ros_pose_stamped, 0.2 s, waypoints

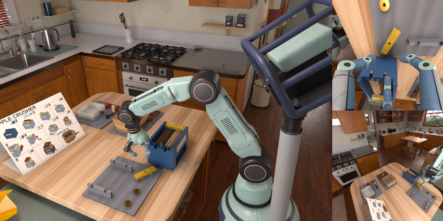R 471 -96 1067, -17 -17 -97, 70 -71 1, 61, tips 0 -39 146, 34 19 146, -33 19 146. Base. Camera 194 823 1845, 15 -85 -50, -99 -17 -1
pose: {position: {x: 0.4713, y: -0.0958, z: 1.0673}, orientation: {x: 0.919, y: 0.375, z: -0.110, w: 0.048}}
gripper: {position: 0.0615}
thumb: {thumb_x: 0.0000, thumb_y: -0.0389, thumb_z: 0.1464}
index: {index_x: 0.0338, index_y: 0.0193, index_z: 0.1464}
middle: {middle_x: -0.0334, middle_y: 0.0191, middle_z: 0.1462}
base: {forward: 0.0000, left: 0.0000, turn_left: 0.000}

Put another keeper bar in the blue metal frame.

pose: {position: {x: 0.4729, y: -0.0901, z: 1.0204}, orientation: {x: 0.915, y: 0.384, z: -0.115, w: 0.048}}
gripper: {position: 0.0619}
thumb: {thumb_x: 0.0000, thumb_y: -0.0389, thumb_z: 0.1459}
index: {index_x: 0.0339, index_y: 0.0193, index_z: 0.1463}
middle: {middle_x: -0.0335, middle_y: 0.0191, middle_z: 0.1462}
base: {forward: -0.0001, left: 0.0000, turn_left: 0.000}
